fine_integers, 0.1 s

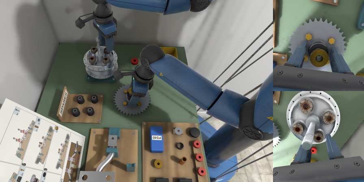R 569 -15 133, 1 0 -100, 82 -57 1, 38. L 399 133 53, 23 8 -97, 33 -95 0, 60. Base. Camera 273 512 676, 16 -54 -83, -94 -33 4
56912,-1499,13258,27765,14598,60,3828,39866,13272,5281,-30331,-5093,-3767,5976,0,0,0

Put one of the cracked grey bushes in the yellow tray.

56929,-1509,11691,27765,14597,75,3828,39774,13251,5149,-30325,-5087,-3739,5976,0,-4,0
